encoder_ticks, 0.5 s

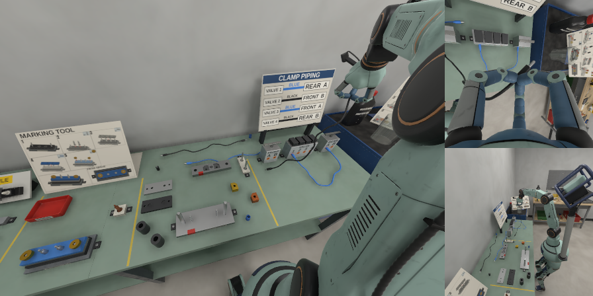R joints 42 11 77 -4 58 76, 435 -407 417, 29 -42 -86, -47 -84 25, 1, tips 0 -10 133, 5 2 129, -8 6 134. Torso joints 298. Base. Head -15 45. Camera 49 189 673, 68 -18 -71, -26 -97 0
2524,2175,2927,2003,2704,2918,1,0,-10,133,5,2,129,-8,6,134,298,0,0,2048,1879,2560

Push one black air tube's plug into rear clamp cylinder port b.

2612,2312,2837,2023,2673,2887,0,0,-1,127,-2,-1,125,4,-2,124,298,0,0,2048,1879,2559
